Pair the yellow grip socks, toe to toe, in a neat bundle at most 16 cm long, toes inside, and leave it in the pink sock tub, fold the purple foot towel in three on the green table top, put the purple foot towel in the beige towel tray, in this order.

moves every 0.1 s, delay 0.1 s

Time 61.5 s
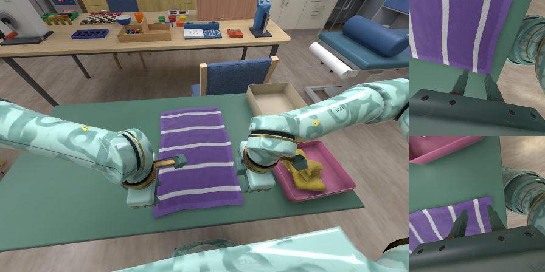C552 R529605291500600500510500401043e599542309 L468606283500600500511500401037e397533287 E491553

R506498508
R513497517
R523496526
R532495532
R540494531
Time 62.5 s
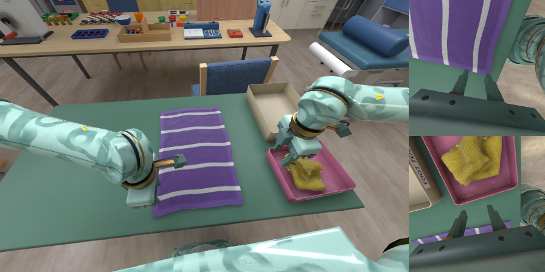C552 R562600310500600500510500401046e626535284 L468606283500600500511500401037e397533287 E491553

R553494496
R550494496
R542495496
R532496497
R518498498
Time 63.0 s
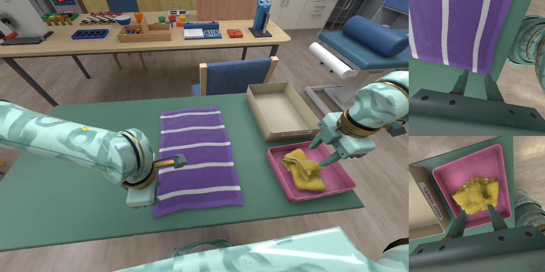C552 R587598308500600500510500401049e637535258 L468606283500600500511500401037e397533287 E491553

hold
hold
hold
hold
R499504499500496500507
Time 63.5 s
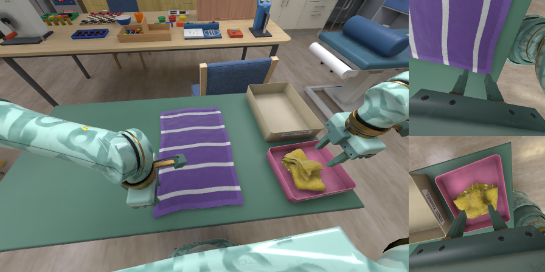C552 R590597308500600499510499401049e638535254 L468606283500600500511500401037e397533287 E491553

R499509498500491500516
R499513497500487500500
R498516497501485500509
R498518497501483500500
R498518496500484500504
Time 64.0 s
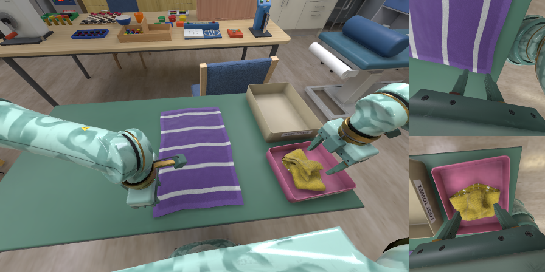C552 R590604307500600500530500405074e637535254 L468606283500600500511500401037e397533287 E491553

R499518497500488500500
R500519498500492500500
R500518499
R499516500
R500516500
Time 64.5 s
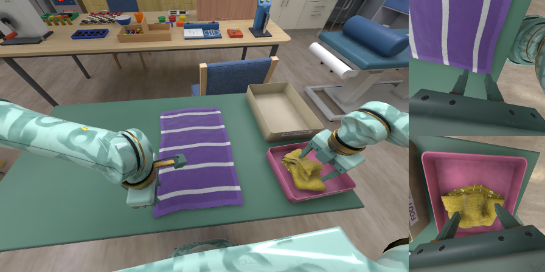C552 R589615306500600499546499411078e637536257 L468606283500600500511500401037e397533287 E491553

R500514500501500500484
R500508500
R499503501500500500478
hold
R499499501500500500490
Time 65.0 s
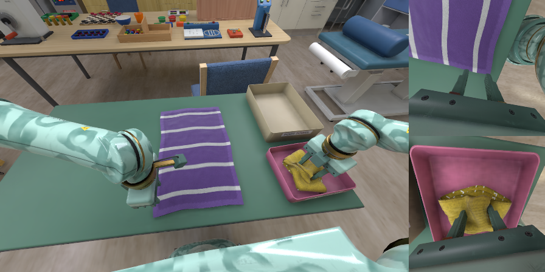C552 R589619306500600500546500411047e637537259 L468606283500600500511500401037e397533287 E491553

R499499501500500500490
R499499502500500500490
R499499502500500500490
R499499501500500500490
R499499501500500500490
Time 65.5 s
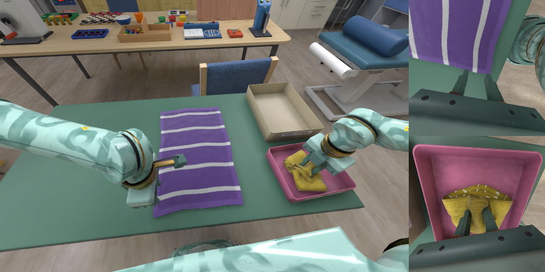C552 R589619307500600500546500411018e636537260 L468606283500600500511500401037e397533287 E491553

R499499501500500500491
R500500501500500500491
R500500500
hold
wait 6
R500494497500504500500
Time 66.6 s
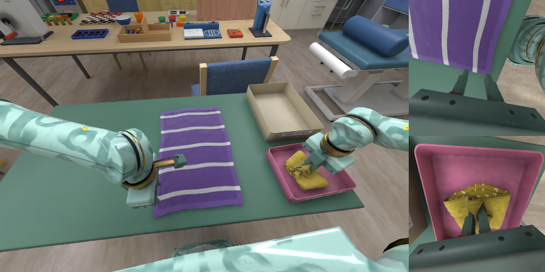C552 R588618307500600500546499411009e636537260 L468606283500600500511500401037e397533287 E491553

R500489494500508500500
R499491490500512500500
R499495487500514500500
R499498487500514500500
R499499489500511500500
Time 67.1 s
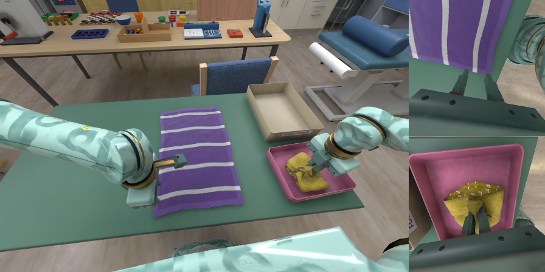C552 R588615303500600500529500404009e637536255 L468606283500600500511500401037e397533287 E491553

R499500494500506500500
hold
hold
hold
hold
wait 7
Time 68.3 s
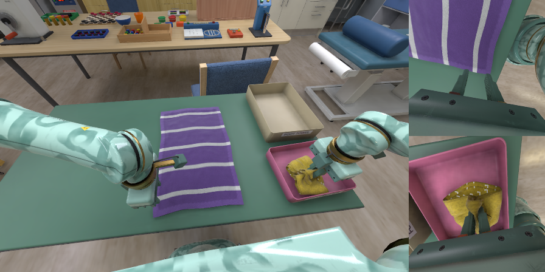C552 R588615301500600500521500402009e637536254 L468606283500600500511500401037e397533287 E491553

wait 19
R500503499498501499500
R500506499496501499500
R500507499495500499500
R500506499495499499505
R500503497495500499500
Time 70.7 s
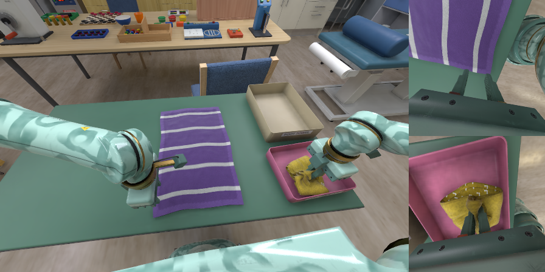C553 R588618301502600494521494402011e637537257 L468606283500600500511500401037e397533287 E491553

R501500496494500499512
R501499495493500499500
R501498494492500498506
R501497493493500498500
R501496492494500499500
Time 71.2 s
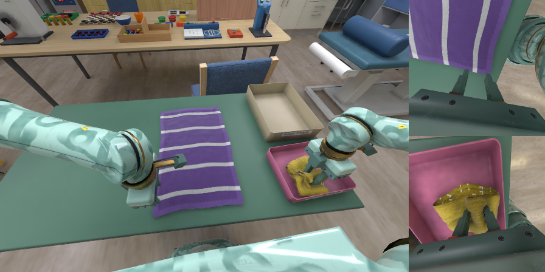C552 R588618298504598482521481404032e636537262 L468606283500600500511500401037e397533287 E491553

R501495488494500499500
R501493485495500499500
R501492482496500499500
R500491481
R501488481
